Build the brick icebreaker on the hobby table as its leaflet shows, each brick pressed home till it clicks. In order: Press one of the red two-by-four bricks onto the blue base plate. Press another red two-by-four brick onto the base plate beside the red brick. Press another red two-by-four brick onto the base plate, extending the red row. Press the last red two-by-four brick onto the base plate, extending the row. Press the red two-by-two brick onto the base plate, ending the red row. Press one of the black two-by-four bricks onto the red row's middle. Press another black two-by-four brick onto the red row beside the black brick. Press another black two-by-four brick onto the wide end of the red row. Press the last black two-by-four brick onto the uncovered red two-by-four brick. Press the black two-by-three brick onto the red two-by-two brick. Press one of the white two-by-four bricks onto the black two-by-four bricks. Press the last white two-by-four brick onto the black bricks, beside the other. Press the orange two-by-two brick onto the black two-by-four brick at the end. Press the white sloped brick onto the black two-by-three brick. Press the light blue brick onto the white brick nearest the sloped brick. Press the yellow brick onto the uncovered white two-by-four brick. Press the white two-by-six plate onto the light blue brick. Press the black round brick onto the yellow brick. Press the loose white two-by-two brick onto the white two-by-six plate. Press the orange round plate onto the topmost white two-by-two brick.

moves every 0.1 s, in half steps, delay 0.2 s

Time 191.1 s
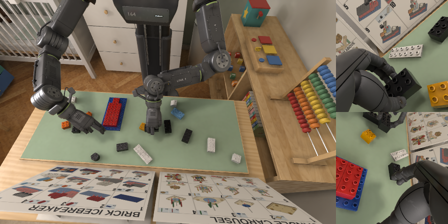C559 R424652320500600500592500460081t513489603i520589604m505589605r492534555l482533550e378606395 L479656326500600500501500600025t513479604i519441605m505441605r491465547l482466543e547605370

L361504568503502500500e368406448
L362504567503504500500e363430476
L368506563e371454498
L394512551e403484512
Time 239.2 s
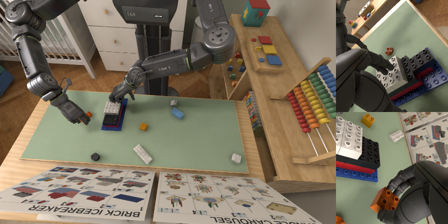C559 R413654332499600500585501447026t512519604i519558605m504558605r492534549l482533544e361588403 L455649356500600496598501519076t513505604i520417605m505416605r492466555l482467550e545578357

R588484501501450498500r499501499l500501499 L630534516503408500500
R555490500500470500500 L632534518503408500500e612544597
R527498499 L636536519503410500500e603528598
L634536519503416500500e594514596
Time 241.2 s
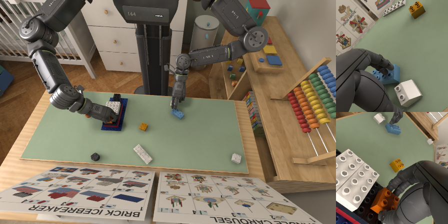C559 R437655333501600501600499496026t511519604i519557605m504558605r491536547l482535543e374595390 L514662364500600500515500599076t513505604i520417605m505416605r492466555l482467550e588595392

R495506493
R499506492
R502506494
R503506497t504527490i499486496m500487494e495490496
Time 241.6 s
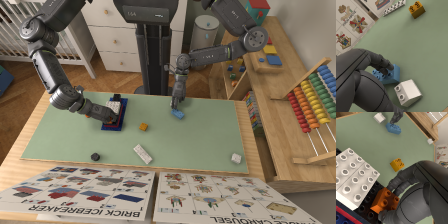C559 R437655332501600501600499496026t511519604i519557605m504558605r491536547l482535543e375595389 L514662364499600500515500599076t513505604i520417605m505416605r492466555l482467550e588595392

R500506500
R496506502
R496506499
R494508495
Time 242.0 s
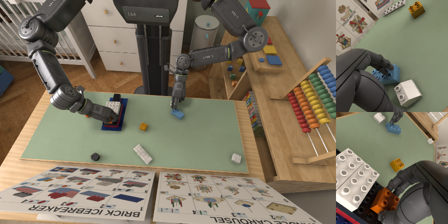C559 R438655332501600501600499496026t511519604i520557605m505558605r491536547l482535543e374594389 L514662364499600500515500599076t513505604i520417605m505416605r492466555l482467550e588595392

R495512493
R497518495
R497522497
R495524496
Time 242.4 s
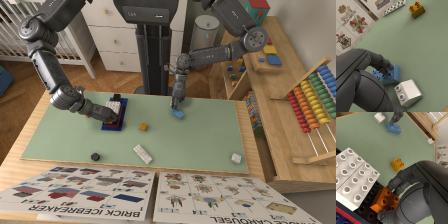C559 R437656332501600501600499496026t512519604i520558605m505558605r491536547l482535543e375594389 L514662364499600500515500599076t513505604i520417605m505416605r492466555l482467550e588595392

hold
R495518496
hold
hold
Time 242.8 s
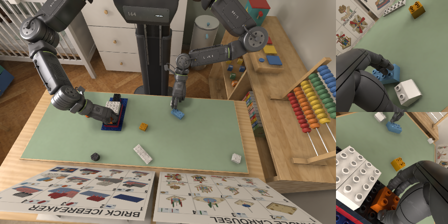C559 R437657332501600500600499496026t512519604i520557605m504558604r491536547l482535543e375595389 L514662364499600500515500599076t513505604i520417605m505416605r492466555l482467550e588595392

R497512497t501514497i499493498m500494498 Lt500494500i500506500m500506500
R497506497t500500501i500499500m500499500 Lt500488500i500511500m500512500
R497504497t500499500i500501500m500501500 Lt500488500i500512500m500513500
Rt500499500i500502500m500502500 Lt500489500i500512500m500512500
Rt500499499i500502500m500502500 Lt500497500i500502500m500502500
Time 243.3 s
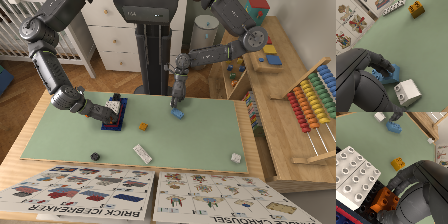C559 R437656332501600501600499496028t512517604i519558605m505558605r491536547l482535543e375595389 L514662364499600500515500599060t513497605i519425605m505424605r492466555l482467550e588595392

Rt500498499i500503500m500502500 Lt500487499i500506500m500506500r500500498l500500499
Rt500493500i500508500m500508500r500500501l500499502 L497510497498500499500t500496500i500503500m500503500r500501500l501500500
Rt501488501i500513500m500514501r500498505l501498503 L497518497t500493500i500505500m500504500r500500499
Rt501485501i500516500m501518501l500498504 L497526497t501484497i500510499m500510498r500500498l500500498
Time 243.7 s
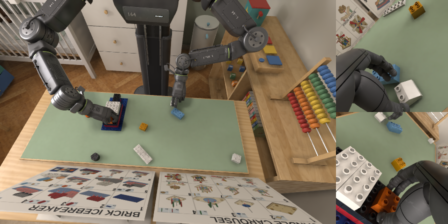C559 R437656333501600501600499496033t512516604i520561605m505561605r491536547l482535543e375595389 L514662364500600500515500599041t513486604i519433605m505433605r492466555l482467550e588595392

Rt500483500i500517500m501519500r500499503l500499502 L497526497t500502500i501500500m500501500r500500501l500500501
Rt500484499i500514500m501516500r500500502l500500501 L497522497i500498500l500500501
Rr500500502l501500501 L498516499t499511501i500495500m500495501
Ri500506499m500505500 Lm500496501
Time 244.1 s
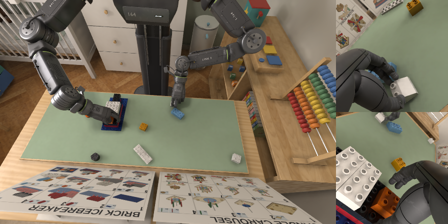C559 R437656333501600501600499496077t512495604i520584606m505585606r491534552l482533547e375595389 L514665364500600499516501599032t513482604i520437605m505438604r492467555l482467550e587597392

Rr500500502l500500501 Lt500501500m501496501
Rr500500502l500500501
Rl500500501 Lm501495502
Rl500500501
Rl500500501
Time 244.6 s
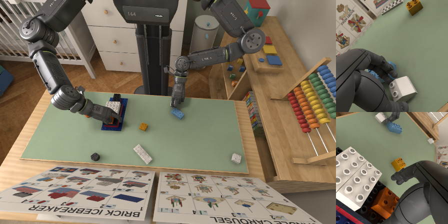C559 R437656333501600501600499496081t513490603i520588605m506590606r491534555l482533549e375595389 L514666364500600498515502599038t512487604i520435605m505437605r492467556l482467550e587597392

Rl501500501
Lm500495501
R496506492
Lm500494501
hold
R497504495
Lm500493502
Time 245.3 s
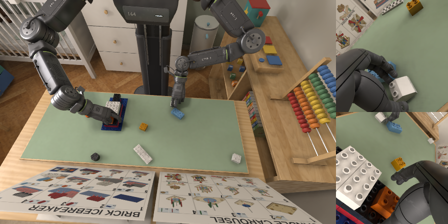C559 R437656332501600501600499496081t513490603i520588605m506590606r491534555l482533549e375595389 L514666364500600498515502599038t512487604i520435605m505436605r492467556l482467550e587597392

hold
Lt500494500i500505500m500503501
L497512495t500489500i500511500m500510500
Lt500496500i500502500m500502499r500500499
L498510496t501488497i499505499m500505498r500500498l500500498
Lt502477493i499508498m500508497r500500497
Lt503472490i499512497m500511496
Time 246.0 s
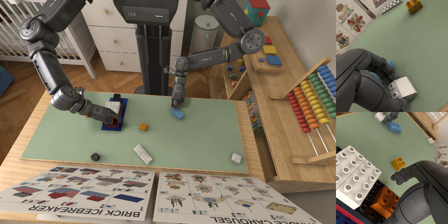C559 R437656332501600501600499496081t513490603i520588605m506590606r491534555l482533549e375595389 L514666364500600499515501599028t512482605i520441605m505441605r492466556l482467550e587597392

Lr500500498l501500498
Lt502474491i499514496m500514495r500500498
R498502496 L487496497r500500498l501500498
R498496496 L471474497503504500500r500500498l500500498
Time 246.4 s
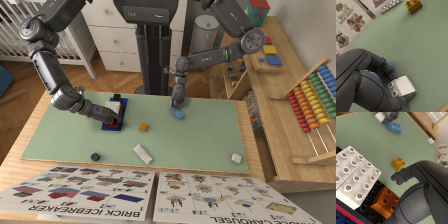C559 R437656332501600501600499496081t513490603i520588605m506590606r491534555l482533549e375595389 L514666364500600499515501599026t513479604i520440605m505441605r492467552l482467548e587597392

R505482488 L436458495503520500500e490490478
R518464479 L396454496500544500500r500500498l500500498e468492454
R543462458 L363462494500566500500e448494438
R574478434 L348472494500584500500e436488427
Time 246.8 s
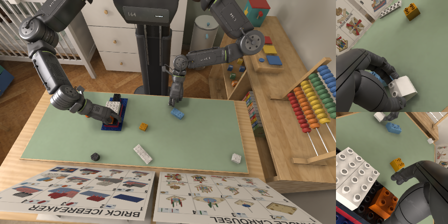C559 R438654332501600501600499496081t513490603i520588605m506590606r491534555l482533549e375594388 L508661364500600500522500598026t512480604i520441605m506441605r492467550l482467546e582598387

R582500425499500502500 L346476493502594501500t503473490r500499499l500499499e430474425
R572520437 L348478494502600501500e423460421
R544524461 L349478495502602501500e411444419
R520518480 L346476496502602501500
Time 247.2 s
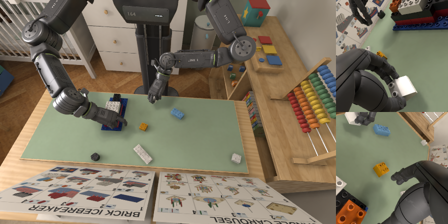C559 R450650322501600501600499496081t513490603i520588605m506590606r491534555l482533549e388594378 L482656363500600500566500575026t512480604i520441605m506441605r492466549l482466544e566595372

L345476494502596501500t504473490r500499499l500499499
L348476494502586501500
R498506496 L367480492500568503500
L394484492500548503500e405442479
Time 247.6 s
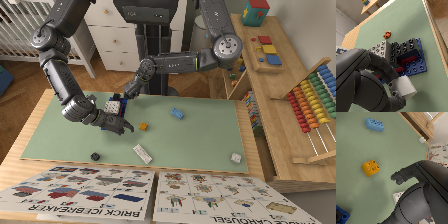C559 R454652318500600500600500496081t513490603i520588605m506590606r491534555l482533549e391595376 L456652363501600501597499525026t513479604i520441605m506441605r492465548l482465543e542582358

L430490493500528503500r499499499e444466492
L464496493e480478496
L485502493e504490498
Le517496499
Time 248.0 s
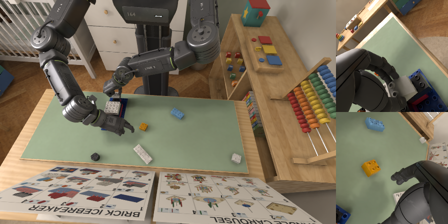C559 R454652318500600500600500496081t513490603i520588605m506590606r491534555l482533549e391595376 L439649363500600500600500497026t513480604i520441605m506441605r492465547l482465543e526574355

L497504495
hold
L498514496498502499500
L498534496497504500500
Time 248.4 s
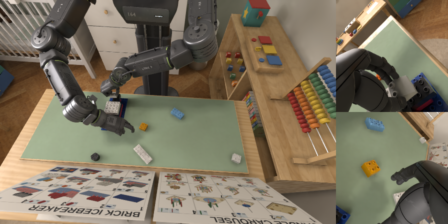C559 R454652318500600500600500496081t513490603i520588605m506590606r491534555l482533549e391595376 L438648363500600500600500496026t513480604i520441605m506441605r491464547l482465543e525574355

L497542497497506500500
L497534497
L497520497
hold
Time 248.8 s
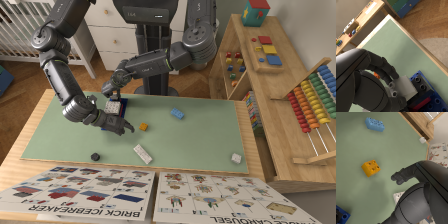C559 R454652318500600500600500496081t513490603i520588605m506590606r491534555l482533549e391595376 L438652363500600499600500494026t513480604i520441605m506441605r491464547l482465543e525576356

L497508495
L494506492m498513496
hold
L496506489
